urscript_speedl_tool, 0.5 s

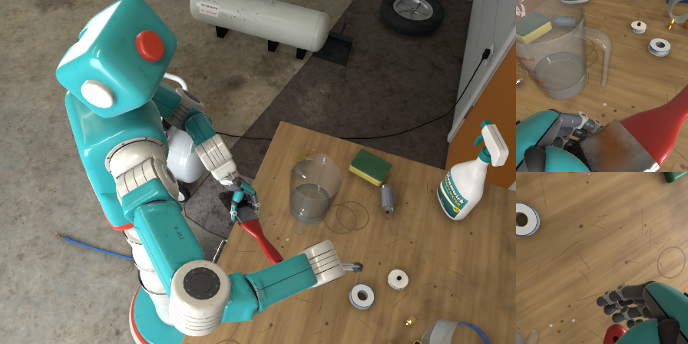R 126 820 333, 14 61 78, -27 78 -56, 51, tips 9 1 82, 14 61 83, 3 62 82, -8 62 80, -19 62 71. L -8 877 463, -3 68 -74, -80 -46 -39, 44, tips 11 -3 83, 14 -59 83, 2 -55 83, -8 -53 80, -19 -68 68. Camera 1883, 2 83 55, 100 -3 0

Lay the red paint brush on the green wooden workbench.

speedl(in_tool([0.024, -0.006, 0.002, -0.02, 0.03, -0.05]), a=5) # right
rq_move(50) # right
set_thumb([0.000, 0.000, 0.000]) # right
set_index([0.000, 0.000, 0.000]) # right
set_middle([0.000, 0.000, 0.000]) # right
set_ring([0.000, 0.000, 0.000]) # right
set_little([0.000, 0.000, 0.000]) # right
speedl(in_tool([0.018, -0.051, 0.079, 0.38, -0.20, 0.58]), a=5) # left
rq_move(139) # left
set_thumb([-0.005, 0.002, -0.002]) # left
set_index([0.000, 0.000, 0.000]) # left
set_middle([0.000, 0.000, 0.000]) # left
set_ring([0.000, 0.000, 0.000]) # left
set_little([0.001, 0.000, 0.000]) # left
